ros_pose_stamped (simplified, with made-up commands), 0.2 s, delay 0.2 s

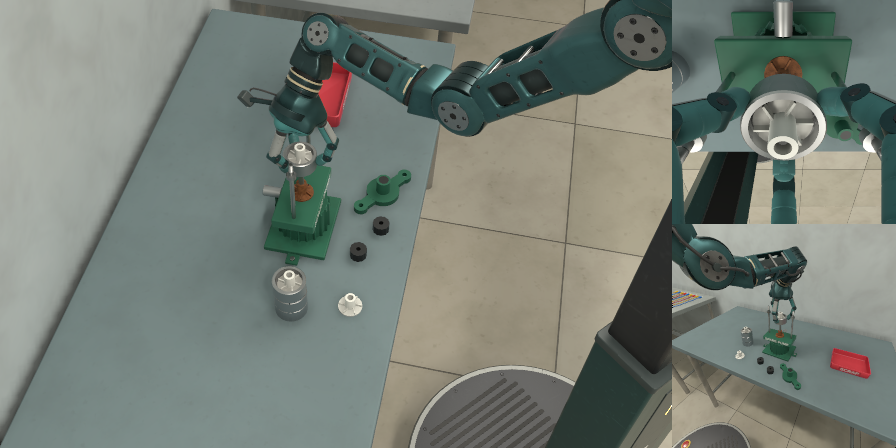R 527 220 206, 1 0 -100, 20 -98 0, 53, tips 0 -35 152, 30 17 152, -31 18 152. Base. Camera -356 781 1363, 49 -36 -79, -59 -81 0
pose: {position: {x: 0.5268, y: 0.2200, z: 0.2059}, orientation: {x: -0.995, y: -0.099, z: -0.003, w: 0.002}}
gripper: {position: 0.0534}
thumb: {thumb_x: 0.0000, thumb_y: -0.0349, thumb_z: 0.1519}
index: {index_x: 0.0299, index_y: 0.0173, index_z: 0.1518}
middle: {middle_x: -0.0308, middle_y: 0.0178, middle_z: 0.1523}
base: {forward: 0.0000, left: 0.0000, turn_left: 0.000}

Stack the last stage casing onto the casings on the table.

pose: {position: {x: 0.5266, y: 0.2199, z: 0.2665}, orientation: {x: -0.995, y: -0.099, z: -0.001, w: 0.001}}
gripper: {position: 0.0381}
thumb: {thumb_x: 0.0000, thumb_y: -0.0132, thumb_z: 0.1436}
index: {index_x: 0.0039, index_y: 0.0023, index_z: 0.1399}
middle: {middle_x: -0.0035, middle_y: 0.0022, middle_z: 0.1396}
